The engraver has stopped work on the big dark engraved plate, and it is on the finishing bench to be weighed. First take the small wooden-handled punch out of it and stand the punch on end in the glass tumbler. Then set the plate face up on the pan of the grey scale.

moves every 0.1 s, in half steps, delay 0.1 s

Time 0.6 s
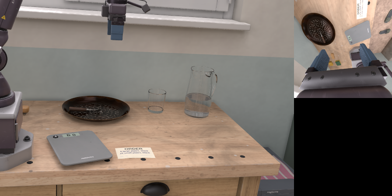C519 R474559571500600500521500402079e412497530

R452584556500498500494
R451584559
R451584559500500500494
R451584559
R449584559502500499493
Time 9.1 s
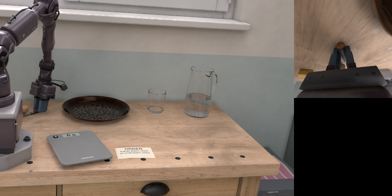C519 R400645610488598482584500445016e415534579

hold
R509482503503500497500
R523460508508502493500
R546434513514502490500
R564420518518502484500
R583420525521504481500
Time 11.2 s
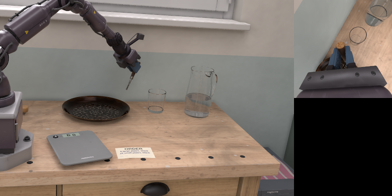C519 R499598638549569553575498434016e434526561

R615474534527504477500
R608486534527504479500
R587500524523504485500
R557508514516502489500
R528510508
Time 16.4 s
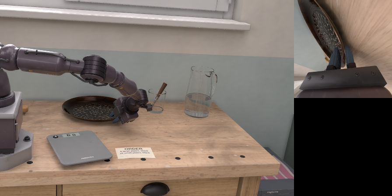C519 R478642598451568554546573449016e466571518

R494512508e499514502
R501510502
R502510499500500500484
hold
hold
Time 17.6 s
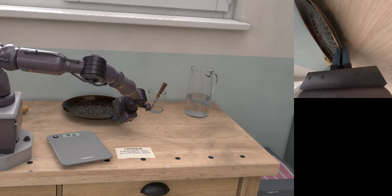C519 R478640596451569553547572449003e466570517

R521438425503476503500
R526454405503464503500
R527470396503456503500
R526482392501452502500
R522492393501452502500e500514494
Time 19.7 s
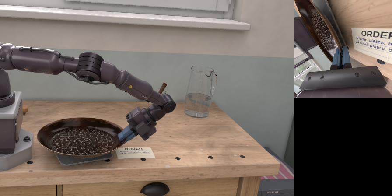C519 R489633530427568490567573509003e465566504

R500524500
R500516500
R500508500
R498504501498500501512
hold
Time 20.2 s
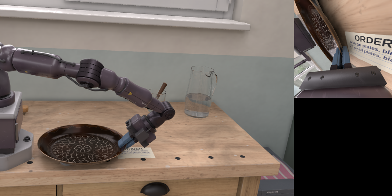C519 R489639530427568489567574509003e465571505

R500498500500500500500
hold
R500500500
hold
hold
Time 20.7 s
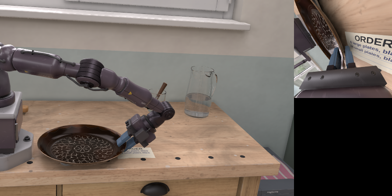C519 R489639530427568489567573509015e465571505

R513488502
R528470504499500498520
R537448506500500494500
R537430506501500489540
R530410503502500480540
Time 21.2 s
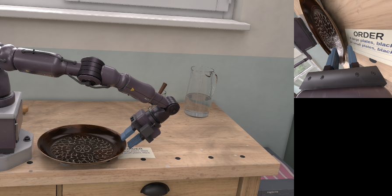C519 R495631531430570489570571509046e465566509

R520402504505500475539
R513418502504500478500e486432469
R509446502502500487500
R504474501500500494500
hold
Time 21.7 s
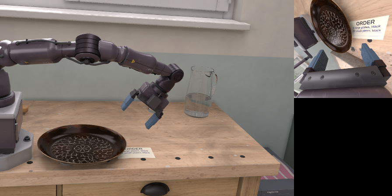C519 R499612532442581491580559511094e463552503

hold
hold
hold
hold
hold
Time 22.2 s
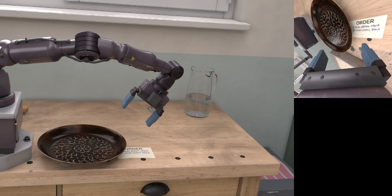C519 R499611532443581491581558511094e463551503

hold
hold
hold
hold
hold
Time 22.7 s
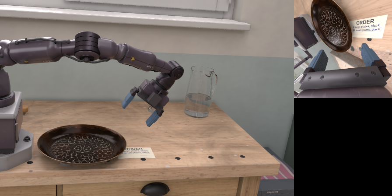C519 R499611532443581491581558511094e463551503

done
